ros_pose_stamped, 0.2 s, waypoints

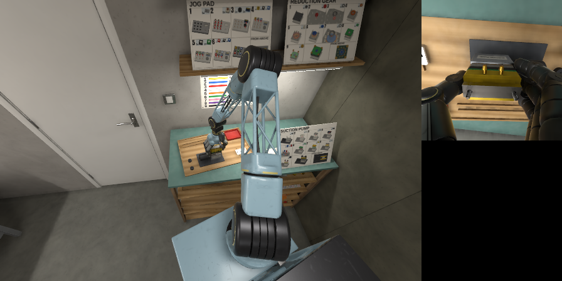R 659 -185 976, 1 2 -100, 16 99 2, 82, tips 0 -54 176, 30 49 178, 0 51 178, -30 49 178. Camera 10 169 1917, 59 -29 -75, -44 -90 0
pose: {position: {x: 0.6592, y: -0.1852, z: 0.9761}, orientation: {x: 0.079, y: 0.997, z: 0.008, w: 0.002}}
gripper: {position: 0.0815}
thumb: {thumb_x: 0.0000, thumb_y: -0.0540, thumb_z: 0.1762}
index: {index_x: 0.0303, index_y: 0.0488, index_z: 0.1782}
middle: {middle_x: 0.0000, middle_y: 0.0509, middle_z: 0.1784}
ring: {ring_x: -0.0303, ring_y: 0.0487, ring_z: 0.1782}

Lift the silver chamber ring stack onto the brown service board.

pose: {position: {x: 0.6591, y: -0.1855, z: 0.9762}, orientation: {x: 0.079, y: 0.997, z: 0.008, w: 0.002}}
gripper: {position: 0.0820}
thumb: {thumb_x: 0.0000, thumb_y: -0.0550, thumb_z: 0.1762}
index: {index_x: 0.0303, index_y: 0.0438, index_z: 0.1782}
middle: {middle_x: 0.0000, middle_y: 0.0523, middle_z: 0.1783}
ring: {ring_x: -0.0303, ring_y: 0.0437, ring_z: 0.1781}
